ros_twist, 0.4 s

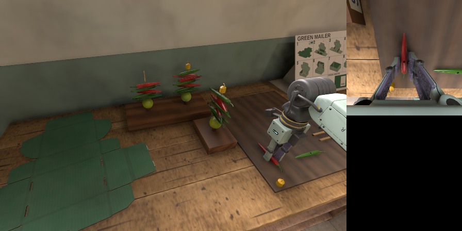R 632 -263 889, 0 0 -100, 42 -91 0, 21. Base. Camera 240 12 1356, 75 11 -65, 15 -99 0

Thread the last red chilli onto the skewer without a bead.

twist: {linear: {x: 0.000, y: 0.000, z: -0.001}, angular: {x: 0.00, y: 0.00, z: 0.02}}
gripper: {position: 0.009}
cmd_vel: {linear: {x: 0.000, y: 0.000}, angular: {z: 0.000}}
